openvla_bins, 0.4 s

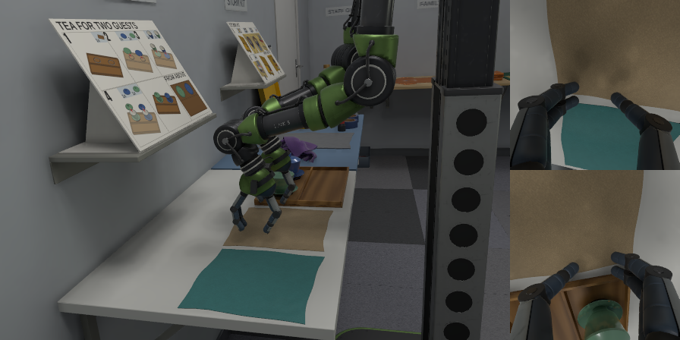R 51 81 1308, -6 94 33, -96 -14 23, 46, tips 0 -32 145, 12 31 147, -12 31 147. L -1 140 1124, -7 94 33, 96 15 -23, 46, tips 0 32 145, 12 -31 147, -12 -31 147. Base. Camera 511, -7 -95 -29

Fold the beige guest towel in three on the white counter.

129 144 134 125 133 111 92 128 128 128 128 128 128 128 128 128 129 146 133 123 134 110 92 128 128 128 128 128 128 128 128 128 128 128 128
